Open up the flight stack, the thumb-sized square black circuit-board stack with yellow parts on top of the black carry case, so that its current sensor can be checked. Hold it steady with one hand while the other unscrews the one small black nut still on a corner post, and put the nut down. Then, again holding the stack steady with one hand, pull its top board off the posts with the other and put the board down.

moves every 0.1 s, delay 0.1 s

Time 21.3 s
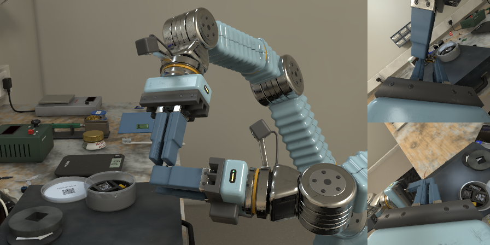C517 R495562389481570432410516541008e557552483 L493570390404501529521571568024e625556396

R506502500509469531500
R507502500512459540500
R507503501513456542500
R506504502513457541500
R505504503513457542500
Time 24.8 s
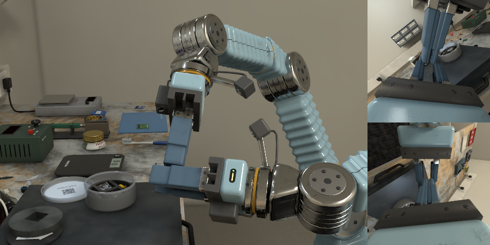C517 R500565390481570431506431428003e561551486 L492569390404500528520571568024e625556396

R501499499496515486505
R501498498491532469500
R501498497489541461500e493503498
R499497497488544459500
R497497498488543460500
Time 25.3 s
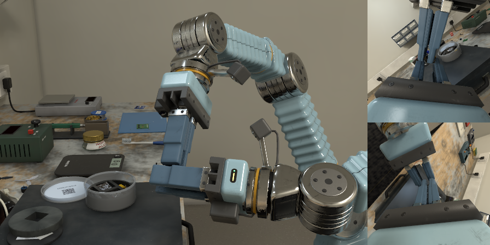C517 R499564389481571432453433443006e560552486 L493569389404500528520571568024e625556396

R499496497488543459500
R497498499488542459500
R496498500488543459500
R496499501488543459500
R497500501489540462500
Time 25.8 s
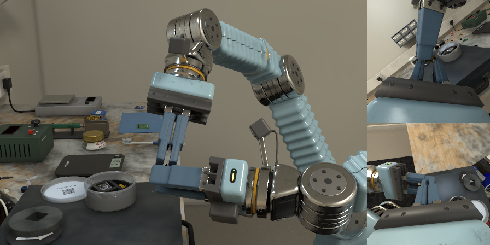C517 R497563389481571432402486513007e557553484 L493569389404500528520571568024e625556396

R498501501492526475500
R500500500497508493493
R503500500504486515500
R505500499509468531500
R506501499512459539500
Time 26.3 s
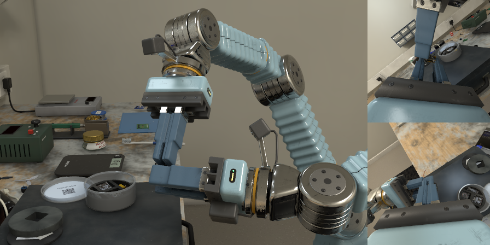C517 R496563389481571432404502529003e557552483 L492569389404500528520571568024e625556396

R506502500512457541500
R506503501512457541500
R506503502512457541500
R505504503512457542500
R504504503512457541500
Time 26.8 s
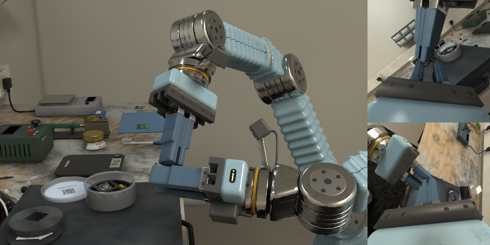C517 R499563389481571432434439456003e559552485 L492569389404500528520571568024e625556396

R503505504512457541500
R502504504512460538500
R502503503508474525500
hold
R501501501501498502500
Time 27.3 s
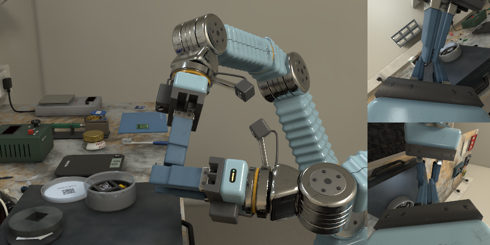C517 R499565390481571432511433427003e561551486 L492569389404500528520571568024e625556396

hold
hold
R502499498495517484510
R502497497491534468505
R501497496488542460500
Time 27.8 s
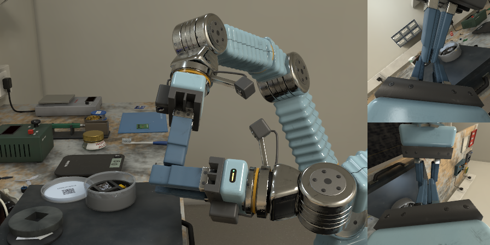C517 R499564390481571432492430429010e561551486 L493569389404500528520571568024e625556396

R500497497488543459500
R498496497488543459500
R497497498488543460500e492503497
R496498499488543459500
R496499501488543459500
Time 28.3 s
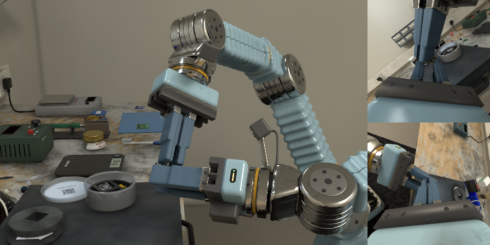C517 R498563388481571432411459482007e558552484 L493569389404500528520570568024e625556396

R497499500488543459500
R497500501488540462500
R498500501492527475500
R500500501498508493493
R503500499504485515500
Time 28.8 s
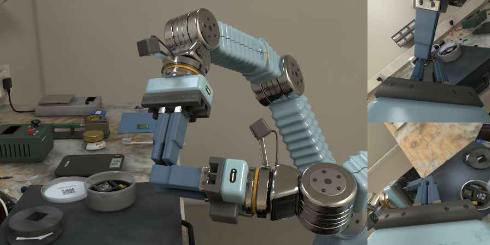C517 R496562389481571432410516542007e557553483 L493569389404500528520571568024e625556396

R505501499509468531500
R506501499512460539500
R507502500512457541500
R506502501512457541500
R506503502512458540500
